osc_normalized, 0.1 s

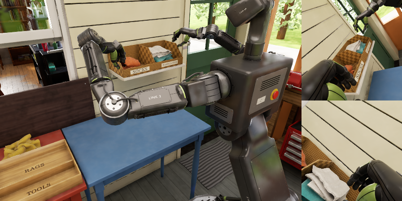R 589 -98 1261, 61 26 -75, 67 34 66, 28, tips 15 25 124, 21 68 125, 4 69 126, -12 69 122, -28 71 109. L 446 352 1248, 21 -32 -92, -50 78 -38, 28, tips 15 -25 124, 21 -68 125, 4 -69 125, -12 -69 122, -28 -71 109. Base. Camera -411 733 1536, 75 -48 -46, -54 -84 -2

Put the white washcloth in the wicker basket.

[0.006, 0.022, -0.019, 0.027, -0.041, -0.063, 0.40, 0.000, 0.000, 0.000, 0.000, 0.000, 0.000, 0.000, 0.000, 0.000, 0.000, 0.000, 0.000, 0.000, 0.000, 0.000, 0.000, 0.000, 0.000, 0.000, 0.000, 0.000, 0.41, 0.000, 0.000, 0.000, 0.000, 0.000, 0.000, 0.000, 0.000, 0.000, 0.000, 0.000, 0.000, 0.000, 0.000, 0.000, 0.000, 0.000, 0.000]
